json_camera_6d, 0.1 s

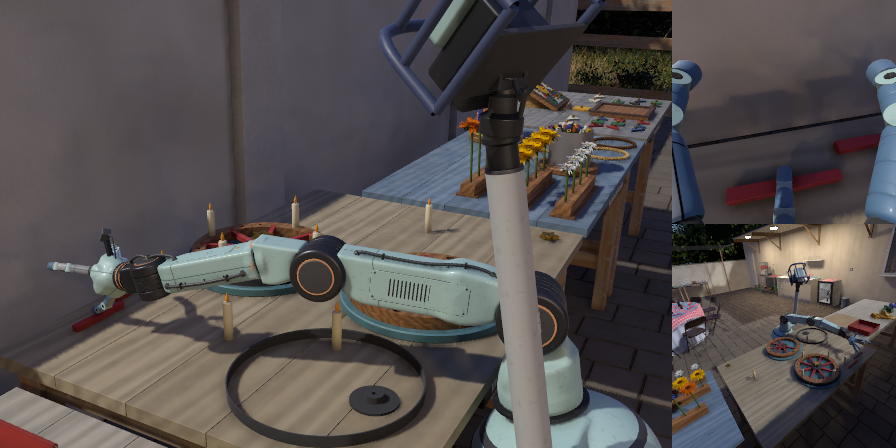R -543 111 1596, -74 2 67, 65 26 71, 142, tips 0 -80 146, 70 40 147, -70 41 146. Base. Camera 753, 1 -94 -34
{"arm": {"position": [-0.543, 0.111, 1.596], "rotation": [0.164, -0.964, 0.208, 0.655, 0.264, 0.708], "gripper": 0.142, "thumb": [0.000, -0.080, 0.146], "index": [0.070, 0.040, 0.147], "middle": [-0.070, 0.041, 0.146]}, "base": [0.000, 0.000, 0.000]}

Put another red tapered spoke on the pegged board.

{"arm": {"position": [-0.544, 0.111, 1.596], "rotation": [0.165, -0.964, 0.208, 0.654, 0.265, 0.709], "gripper": 0.142, "thumb": [0.000, -0.080, 0.146], "index": [0.071, 0.041, 0.146], "middle": [-0.070, 0.040, 0.146]}, "base": [0.000, 0.000, 0.000]}
